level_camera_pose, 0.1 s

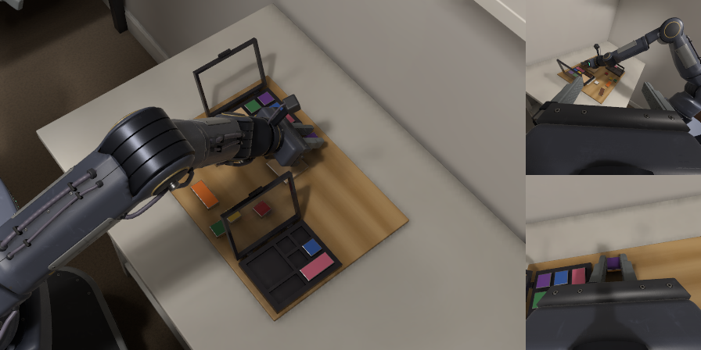R 122 1073 732, 67 60 43, 53 0 -85, 25. L -344 790 829, 82 26 -51, -44 -27 -85, 110. Base. Camera 1110, 2 86 51, 100 -3 0
R530768433567560543553500415025 L414697457582526449456473415110 B500500500

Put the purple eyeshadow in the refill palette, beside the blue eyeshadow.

R529759433565560546558500419021
